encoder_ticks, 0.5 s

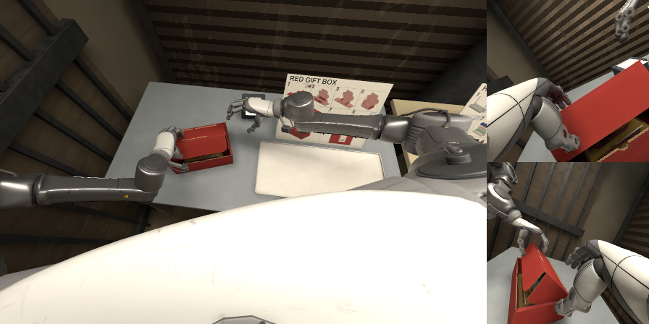R joints 28 56 -63 99 -35 12 99, 536 -107 222, 9 54 -84, 57 67 49, 77, tips 11 4 134, 25 97 136, 6 98 135, -12 98 131. L joints 48 52 -105 115 -28 -67 123, 530 136 168, 35 -15 -93, -93 10 -37, 66, tips 12 -9 134, 25 -91 135, 6 -90 135, -12 -91 131. Torso joints 932. Base. Head -14 65. Camera 113 -16 808, 41 -10 -91, -24 -97 0
2365,2682,1328,3180,1645,2187,3172,77,11,4,134,25,97,136,6,98,135,-12,98,131,2595,2643,856,3359,1733,1291,3442,66,12,-9,134,25,-91,135,6,-90,135,-12,-91,131,932,0,0,2048,1890,2789

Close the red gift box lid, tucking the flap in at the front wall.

2364,2682,1329,3178,1646,2191,3171,77,11,5,134,25,98,136,6,98,135,-12,99,131,2525,2614,846,3256,1541,1289,3545,64,12,-11,134,25,-92,135,6,-91,135,-12,-91,131,931,0,0,2048,1890,2788
